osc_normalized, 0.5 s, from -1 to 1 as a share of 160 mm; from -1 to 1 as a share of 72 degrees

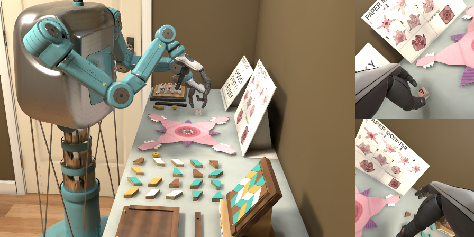R 478 51 257, 0 0 -100, 100 0 0, 96, tips 15 -12 123, 21 106 124, 4 106 125. L 418 436 46, 0 1 -100, -98 -18 0, 19, tips 15 -23 125, 15 -71 125, 6 -43 74. Base. Camera 814 -1369 733, -25 89 -38, 96 27 3

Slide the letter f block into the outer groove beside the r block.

[0.000, 0.000, 0.000, 0.000, 0.000, 0.000, -1.00, 0.000, 0.000, 0.000, 0.000, 0.000, 0.000, 0.000, 0.000, 0.000, 0.028, -0.007, -0.140, -0.008, 0.001, -0.006, 0.79, 0.001, -0.037, 0.000, 0.006, 0.049, -0.004, 0.000, 0.000, 0.000, 0.000, 0.000, 0.000]
